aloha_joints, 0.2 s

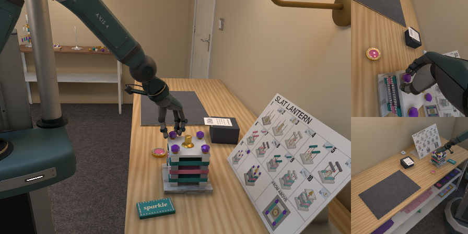R joints -89 19 120 8 -21, 68 508 152, 22 -3 -98, -27 96 -9, 34, tips 15 22 124, 21 71 126, 4 72 125. Torso joints 615. Base. Camera 766 121 545, -80 46 -39, 48 88 5
[-1.551, 0.326, 2.087, 0.138, -0.374, 0.35, 0.015, 0.022, 0.124, 0.021, 0.071, 0.126, 0.004, 0.072, 0.125, 0.615, 0.000, 0.000, 0.000]

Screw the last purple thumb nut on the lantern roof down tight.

[-1.571, 0.307, 2.150, 0.024, -0.650, 0.35, 0.015, 0.022, 0.125, 0.021, 0.071, 0.126, 0.004, 0.072, 0.125, 0.615, 0.000, 0.000, 0.000]
